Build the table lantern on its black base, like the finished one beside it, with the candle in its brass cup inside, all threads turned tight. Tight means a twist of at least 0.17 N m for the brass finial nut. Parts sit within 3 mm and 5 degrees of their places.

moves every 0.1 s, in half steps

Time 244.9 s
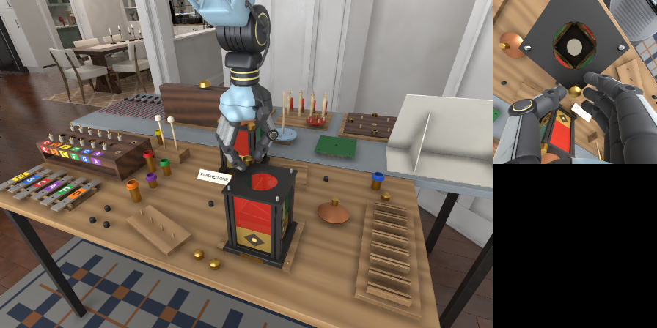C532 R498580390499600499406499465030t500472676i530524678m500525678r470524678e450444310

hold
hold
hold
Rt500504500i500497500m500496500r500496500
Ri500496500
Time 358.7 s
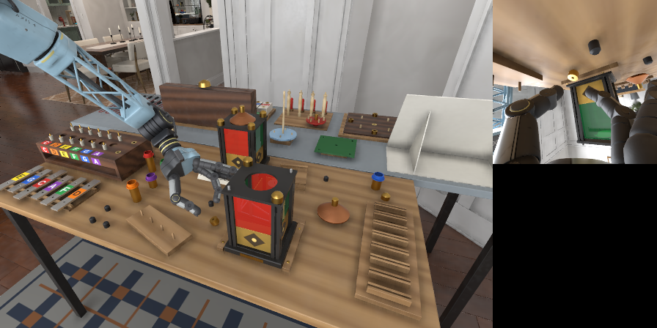C532 R466618392554562443581480555040t500467676i530625657m500530678r470625657e383491368

hold
hold
hold
hold
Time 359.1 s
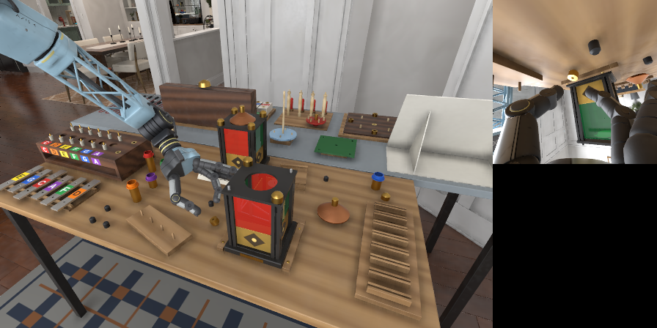C532 R466618392554562443581480555040t500467676i530625657m500530678r470625657e383491368

hold
hold
hold
hold
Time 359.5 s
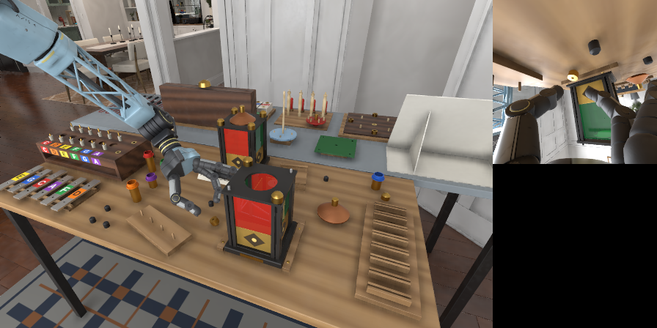C532 R466618392554562443581480555040t500467676i530625657m500530678r470625657e383491368

hold
hold
hold
hold
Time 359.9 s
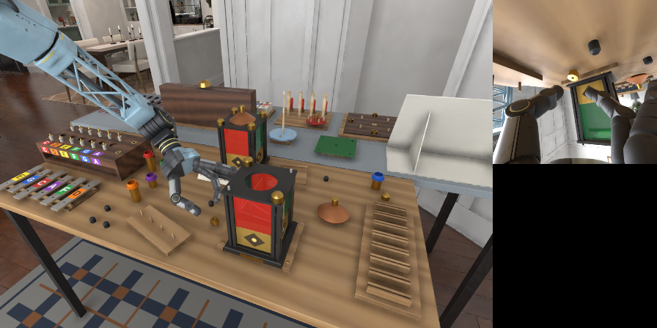C532 R466618392554562443581480555040t500467676i530625657m500530678r470625657e383491368

hold
hold
hold
R504500497506486515500t500501500m500499500
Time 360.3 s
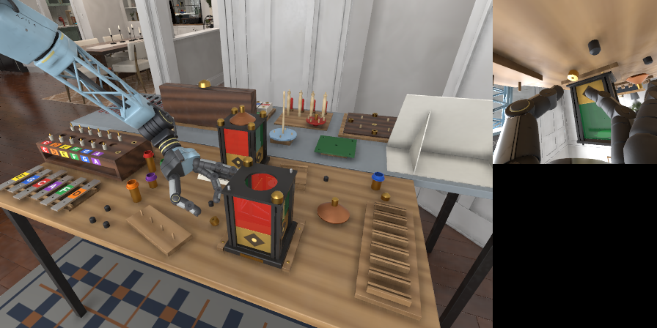C532 R466618392554562443581480555040t500467676i530625657m500530678r470625657e383491368

R505498493512472531500m500498499
R508496489517464538500t500507498i500497502m500490497r500497502
R507500489518462540500t500502500i500499500m500498500r500499500
R507500491518462540500t500504499i500500501m500496499r500500501
